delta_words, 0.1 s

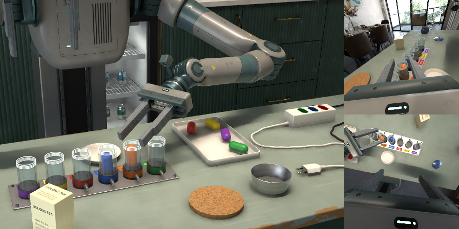R -284 311 1132, 0 100 0, -89 0 -46, 128. L -81 504 1073, -51 34 -79, -84 0 54, 50. Camera 606, 1 38 92, 100 -2 0

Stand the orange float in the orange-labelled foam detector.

R right 0 tipaway 0 L left 1 up 2 tipaway 0
